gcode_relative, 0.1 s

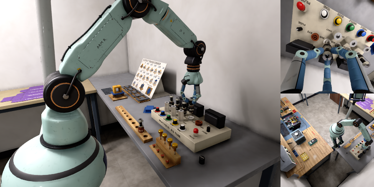R 543 29 166, -1 -1 -100, 10 100 -1, 23, tips 0 -19 146, 17 10 146, -17 10 146. Base. Camera -5 -586 493, 38 86 -33, 91 -42 -5

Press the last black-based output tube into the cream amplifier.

G91 G1 X0.3 Y-0.2 Z-4.2 A0.0 B0.0 C0.0 S7.8
